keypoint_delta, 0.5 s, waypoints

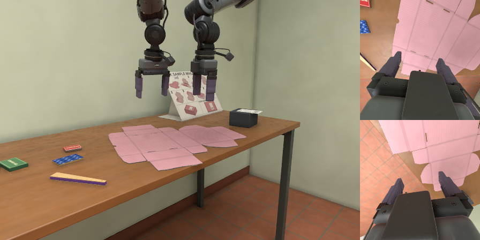R 81 114 923, -3 100 8, -37 -8 93, 94. L -104 114 965, -9 98 15, 84 0 54, 94. Base. Camera 326, 0 22 98, 100 0 0

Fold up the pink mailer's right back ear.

R501500501501500499501500499 L502500501 B507503520
